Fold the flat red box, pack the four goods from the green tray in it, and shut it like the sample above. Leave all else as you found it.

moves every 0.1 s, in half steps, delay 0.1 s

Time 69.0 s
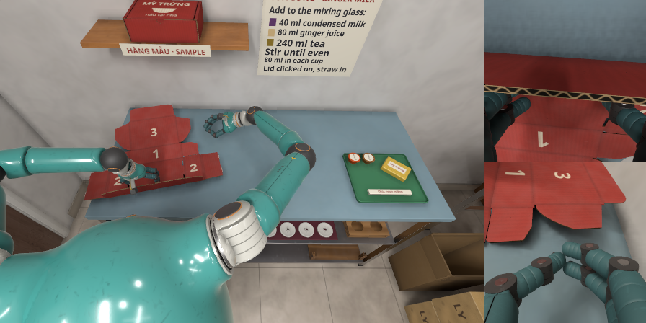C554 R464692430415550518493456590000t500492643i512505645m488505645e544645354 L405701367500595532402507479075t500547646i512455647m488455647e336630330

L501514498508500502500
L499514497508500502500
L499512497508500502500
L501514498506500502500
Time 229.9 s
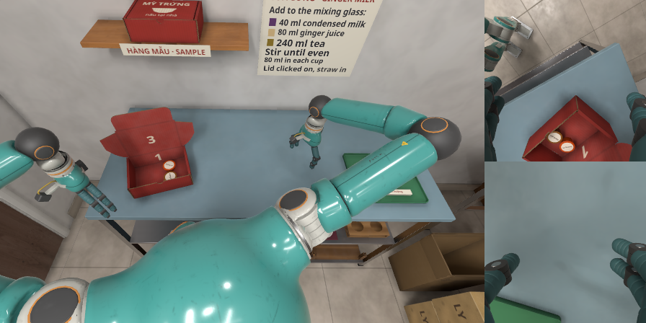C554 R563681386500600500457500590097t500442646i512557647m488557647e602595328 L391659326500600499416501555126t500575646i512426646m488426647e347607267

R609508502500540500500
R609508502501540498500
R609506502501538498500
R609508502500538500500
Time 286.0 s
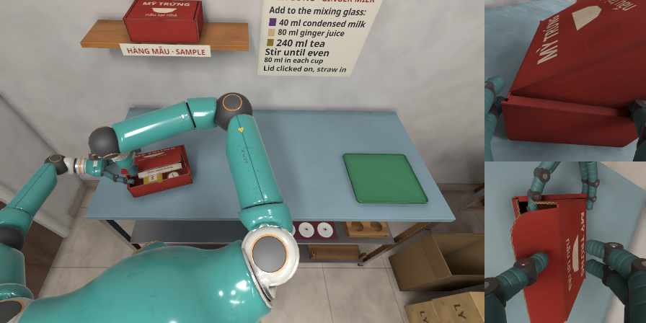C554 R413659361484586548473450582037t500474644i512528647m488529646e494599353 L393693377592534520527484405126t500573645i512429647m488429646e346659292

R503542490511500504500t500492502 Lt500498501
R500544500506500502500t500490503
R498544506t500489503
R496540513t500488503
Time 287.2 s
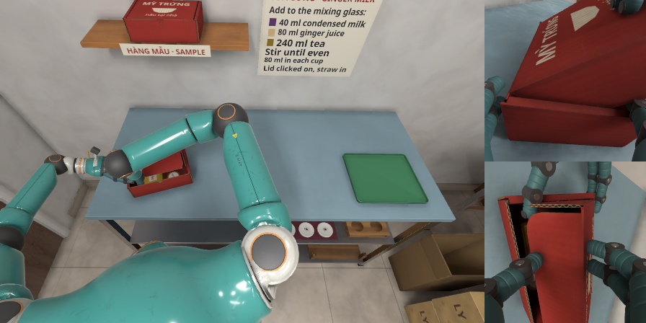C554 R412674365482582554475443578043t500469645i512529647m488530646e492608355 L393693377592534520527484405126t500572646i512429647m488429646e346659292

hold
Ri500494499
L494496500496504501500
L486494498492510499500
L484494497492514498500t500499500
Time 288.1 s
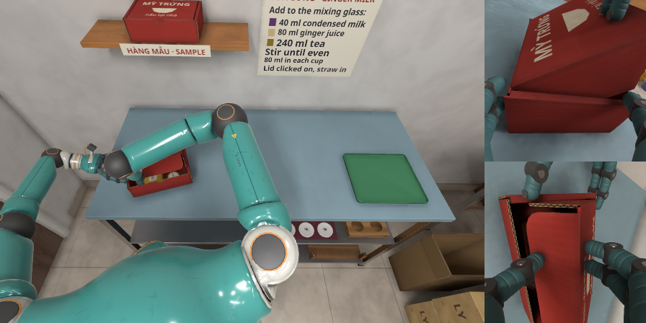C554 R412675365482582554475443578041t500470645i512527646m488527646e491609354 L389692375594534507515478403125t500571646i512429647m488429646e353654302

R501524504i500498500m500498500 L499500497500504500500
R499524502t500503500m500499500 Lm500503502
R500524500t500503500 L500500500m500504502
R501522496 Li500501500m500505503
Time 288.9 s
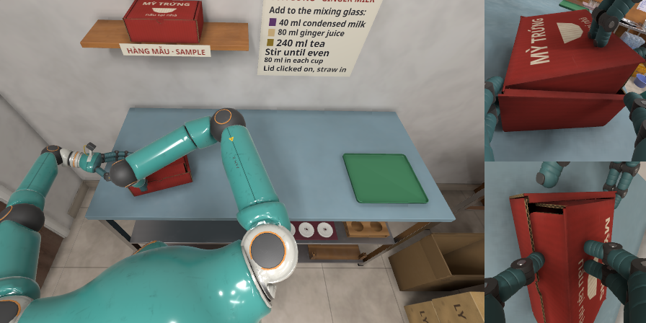C554 R412683363482582555475442578040t500470645i512527646m488527646e490613355 L388691375594534502510478403126t500572646i512429647m488427646e357653305

Rt500499500
R499502502496500499500i500500499m500501500 Lm500506502
R503496505481500494500i500501500
R504490506464500488500 Lm500507502
R506486506456500486500t500501500
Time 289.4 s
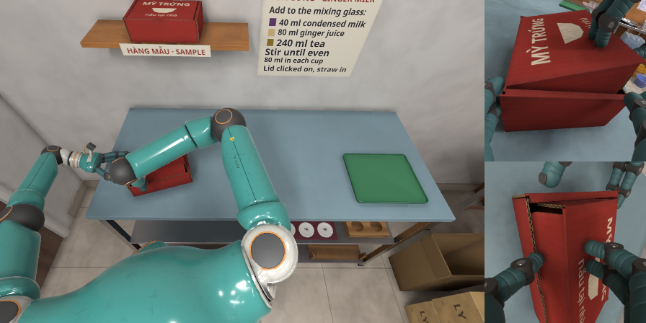C554 R413683363484585550473448581042t500469646i512528646m488529646e491613355 L388691375594534502510478403126t500572646i512429647m488429647e357653305

R504484506454498485500 Lm500504501
R505488504464498488500 Lm500502500
Lm500501500
R502500501496500499500 Lm500499500
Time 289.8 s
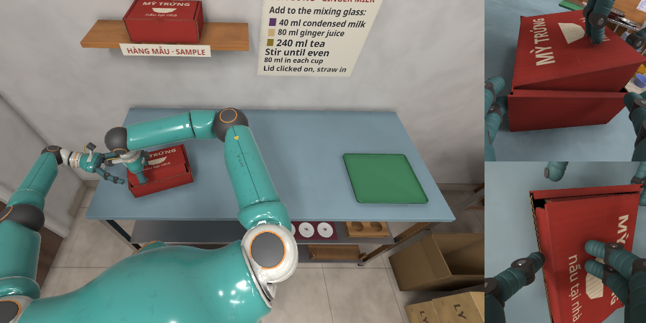C554 R414680364493598521469478592042t500470646i512529646m488528646e492613355 L388691375594534502510478403123t500572646i512429647m488433648e357653305

Lm500498500
Lm500497500
R502500501496500499500 Lm500497499
R504500501485500495500
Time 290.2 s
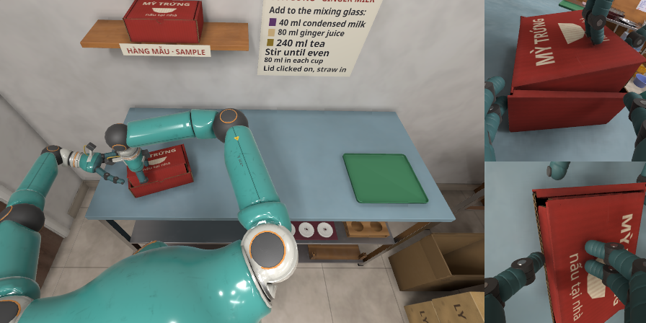C554 R414680363494598519469480593042t500470646i512529646m488528646e492614355 L388691375594534502510478403124t500572646i512429647m488431648e357653305

R508500502471500491500
R516504501462500488500
R521512500462500488500m500499501
R513520498477500493500
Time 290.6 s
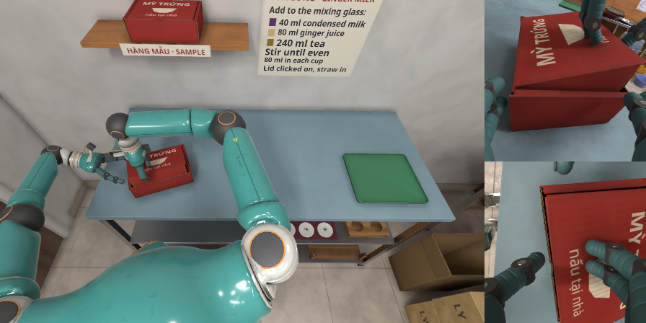C554 R416680363500600500468500595042t500470646i512529646m488529646e490616355 L388691375594534502510478403125t500572646i512429647m488429647e357653305

R506524496
R504524495
R503522497
hold
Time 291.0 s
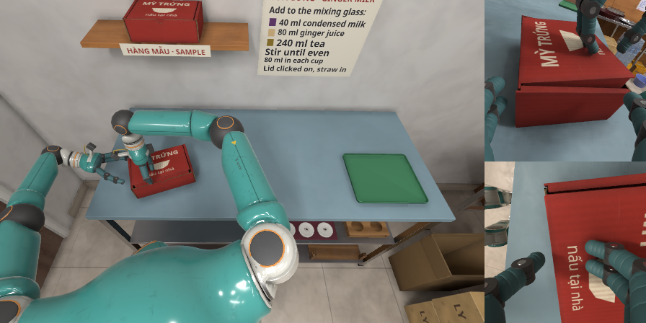C554 R418683362503599490468510594042t500470646i512529646m488530647e490620355 L388691375594534502510478403125t500572646i512429647m488429647e357653305

hold
Rm500498500
hold
R503506499
R503512499
R503518499
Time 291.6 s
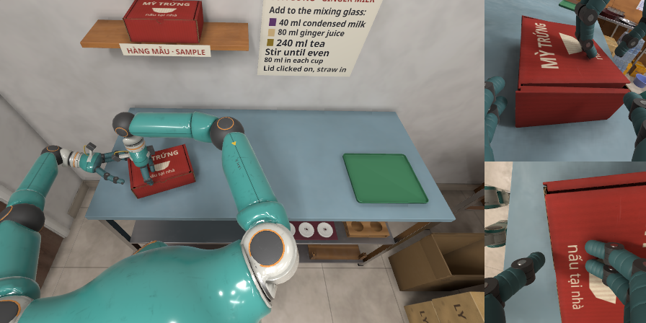C554 R418685362503599490468510594042t500470646i512529646m488529647e490621355 L388691375594534502510478403125t500572646i512429647m488429647e357653305

R501520496
R501518496
Rm500499500
Rm500499500
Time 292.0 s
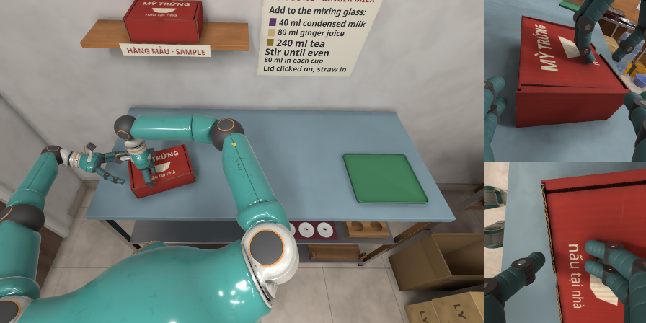C554 R418687362503600491468510594042t500470646i512529646m488528646e490622355 L388691375594534502510478403125t500572646i512429647m488429647e357653305

R501510498
hold
R501500496t500494500i500507501m500506501 L490496497502498501500
R504468495t500486500i500518501m500517501e504476501 L464484482506492502500
R507436498500498500500t500478500i500530499m500529499 L437472467508486501500
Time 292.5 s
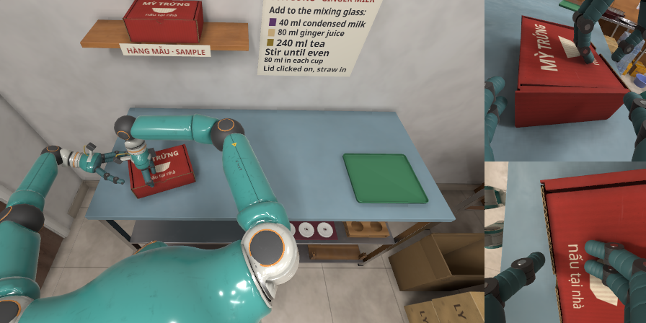C554 R418687362503600491468510594043t500469646i512529646m488529646e490622355 L388691375594534503511478403125t500572646i512429647m488429647e355653304

R523424505506490500500t500475500i500526499m500527499 L429458458510484507500
R544432512510482501500i500516499m500517499 L437448454510486516500
R561444520513478504500m500507500 L450436452507488523500
R568458524516474503500 L459432451506490527500e435434416
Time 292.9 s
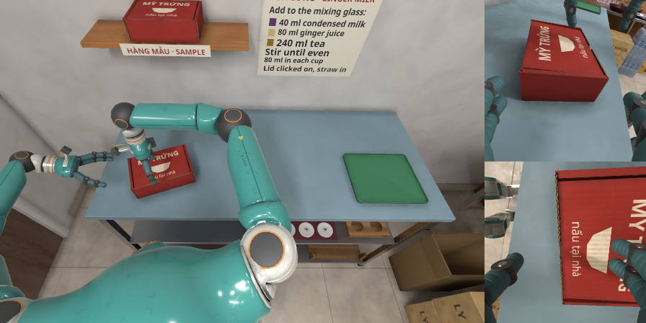C554 R424673363503600495461506592096t500444646i512557646m488557646e496613356 L374683366590540515522486404125t500572646i512429647m488429647e336651285

R570462525518472504500 L461428452505490529500
R568462524518474504500 L465432453505490529500
R570464525516474503500 L472444462505492525500
R569462527516472501500e581474489 L481460473503496518500
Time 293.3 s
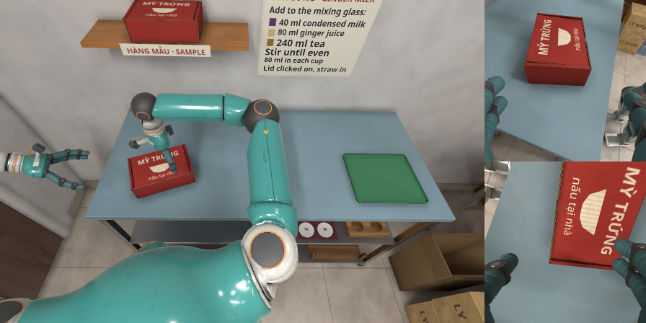C554 R439664369499600508444492582101t500440646i512559646m488559647e514607357 L365668356578558525533496406125t500572646i512429647m488429647e324636267

R569462527518472502500e581476484 L489480488501498509500
R567462526518474504500e580482480
R555472520512480502500e565488481
R537480514508486501500 L502500501
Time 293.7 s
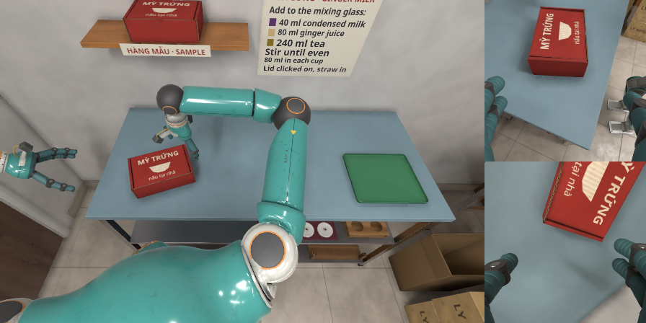C554 R454655375493598521428481567101t500440646i512559646m488559647e532603354 L362662352572564528535501406125t500572646i512429647m488429647e322630262

R519492506
R506496502502498501500
hold
hold
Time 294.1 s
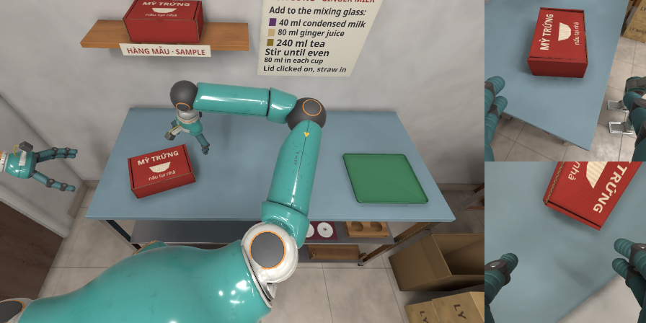C554 R459652377491597524424478561101t500440646i512559646m488559647e538602352 L362662352572564527535501406125t500572646i512429647m488429647e322630262

hold
hold
hold
hold
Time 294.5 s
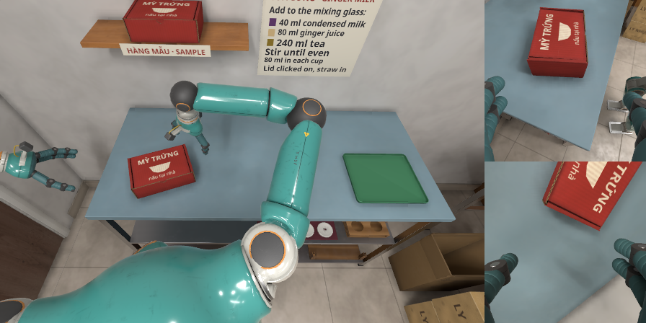C554 R459652377491597524424477561101t500440646i512559646m488559647e538602352 L362662352572564527535500406125t500572646i512429647m488429647e322630262

hold
hold
hold
hold
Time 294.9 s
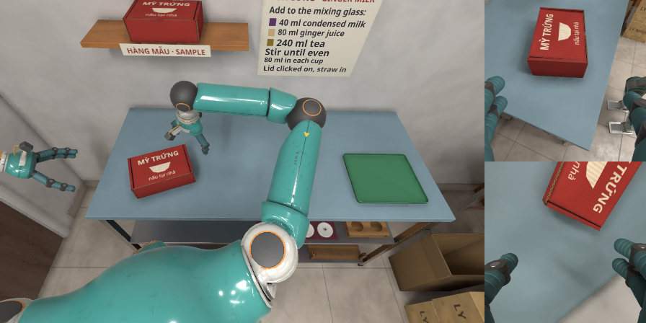C554 R459652377491597524424478561101t500440646i512559646m488559647e538602352 L362662352572564527535500406125t500572646i512429647m488429647e322630262

done
